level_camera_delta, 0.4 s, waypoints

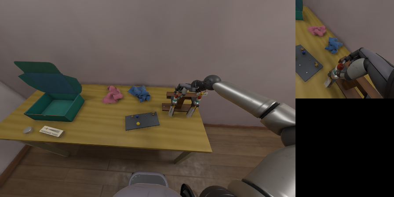R 178 447 408, -39 91 -14, -34 0 94, 15, tips 12 20 104, 13 58 105, 6 37 56, -8 35 49. Base. Camera 694, 0 76 65, 100 0 0

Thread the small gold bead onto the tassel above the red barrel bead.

R500488500500500500501t500501500i500501500m500499506r500499505 B500500500
